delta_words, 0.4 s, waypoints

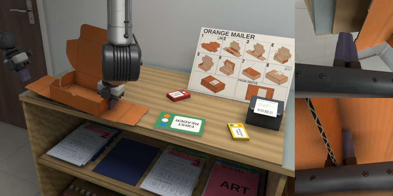R -140 576 1022, -9 99 9, 91 12 -40, 3. L -526 528 1167, 39 91 -16, 83 -42 -36, 0. Base. Camera 1404, 1 47 88, 100 -2 0

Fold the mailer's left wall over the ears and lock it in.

R right 0 tipaway 0 close 3 L right 10 down 33 near 5 tipaway 0 open 1 B500500500
